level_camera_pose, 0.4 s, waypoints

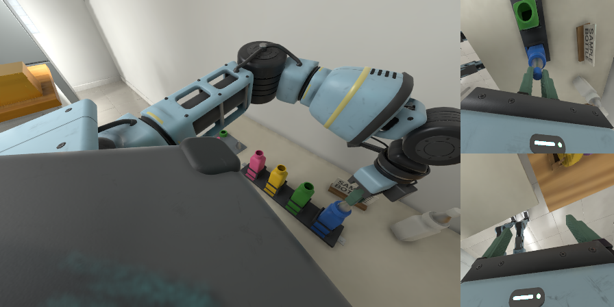R 412 308 -253, 1 100 0, 52 -1 -85, 110. L 318 362 185, 0 100 1, 96 0 29, 17. Base. Head 58 47. Camera 559, 0 73 69, 100 0 0
R603577187501600500552499415110 L580591296500600501596500529017 B500500500 E500500

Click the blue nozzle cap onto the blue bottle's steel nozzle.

L579593296500600501596500529000
